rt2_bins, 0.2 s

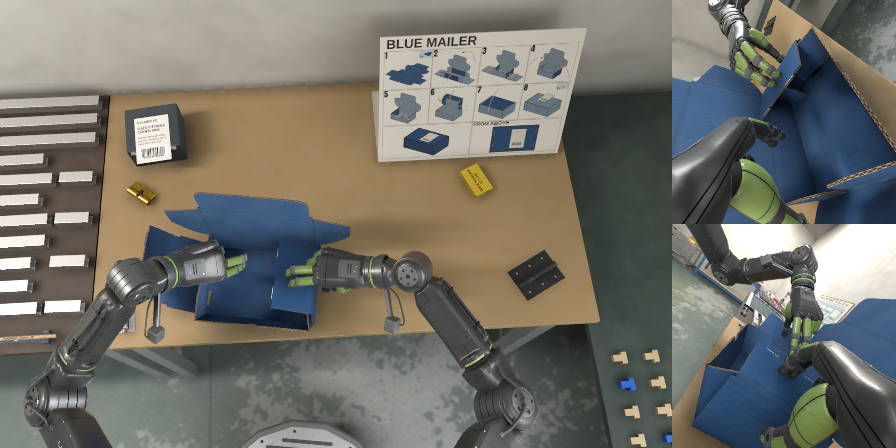R 490 -7 88, 2 53 -85, 0 85 53, 65, tips 15 8 125, 24 86 125, 6 91 126, -10 40 66, -21 39 60. L 510 191 109, 43 8 -90, -20 98 -1, 96, tips 15 12 123, 24 -105 124, 6 -104 126, -10 -41 63, -22 -39 58. Base. Camera 176 -85 1290, 35 3 -94, 8 -100 0

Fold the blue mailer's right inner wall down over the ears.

0 128 128 128 128 128 128 122 128 128 128 128 128 128 128 127 128 128 128 128 128 128 128 125 127 137 123 132 149 0 128 128 128 128 128 128 128 128 128 128 128 129 128 128 128 128 128 128
